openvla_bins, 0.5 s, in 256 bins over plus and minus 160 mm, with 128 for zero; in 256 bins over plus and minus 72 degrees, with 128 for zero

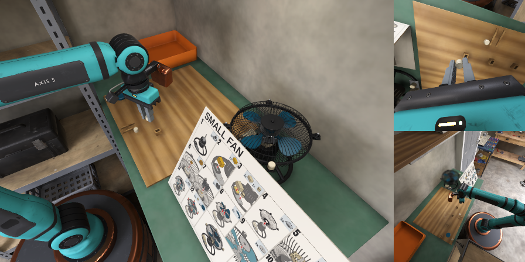R -165 -49 715, 5 66 75, -84 -38 39, 17. Base. Camera 637, -5 -67 -74

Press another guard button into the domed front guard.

219 116 79 131 167 171 0 128 128 128
